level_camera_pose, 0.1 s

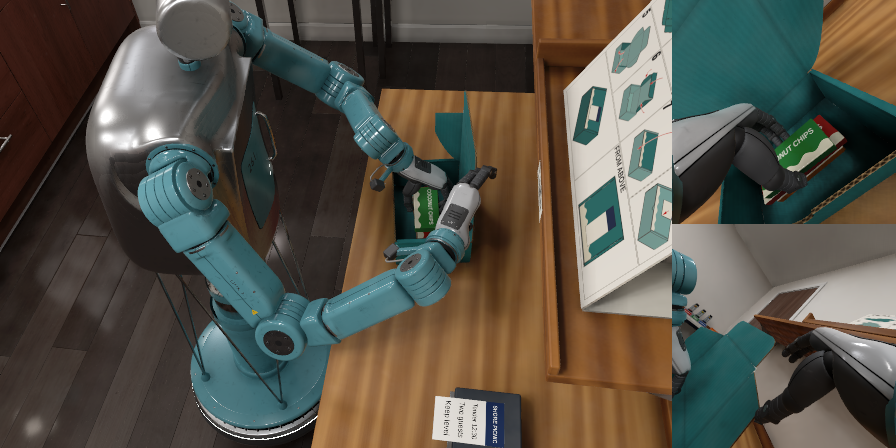R 168 874 785, 46 60 65, 33 -80 51, 86, tips 15 -4 125, 21 97 125, 4 98 125. L 99 1066 948, 0 100 0, -100 0 3, 53, tips 15 -9 124, 21 -77 126, 4 -78 126. Base. Camera 1977, -7 76 65, 100 10 0
R542719446546560565533420551086t500500500i500500500m500500500 L525766487500600500400500503053t500500500i500500500m500500500 B500500500

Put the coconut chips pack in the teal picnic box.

R542719453546560565533420551086 L525769487500600500400500503060t499505500i500493500m500493500
